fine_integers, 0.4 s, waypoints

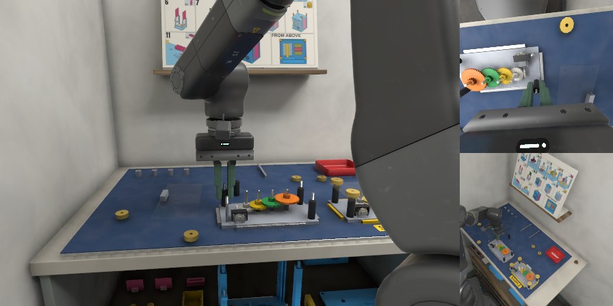R 361 294 850, -1 0 -100, -34 94 0, 12. Base. Camera -165 143 1074, 94 25 -25, 26 -97 0
36063,29405,84968,5407,-30896,-10,1205,0,0,0

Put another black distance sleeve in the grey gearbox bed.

36039,29362,84976,5407,-30897,-23,2704,3,-2,-3
